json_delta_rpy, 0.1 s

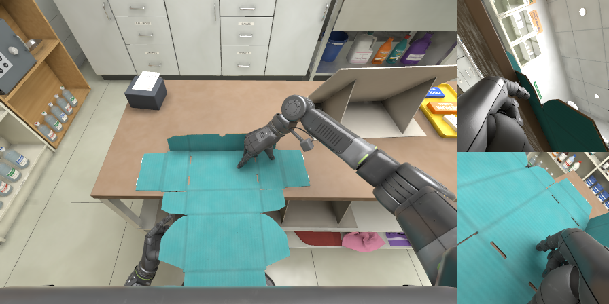R 442 -91 852, 0 0 -100, -29 96 0, 72, tips 15 -12 123, 15 106 124, 6 44 74, -10 40 66, -21 39 60. L 216 156 800, 17 -88 44, -87 -35 -35, 71, tips 15 12 123, 15 -105 124, 6 -44 74, -10 -40 66, -21 -39 60. Base. Head 0 55. Camera 62 0 1453, 57 0 -82, 0 -100 0

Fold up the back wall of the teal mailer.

{"right": {"grip": 0.60}, "left": {"position": {"x": 0.0, "y": -17.1, "z": 3.1}}}
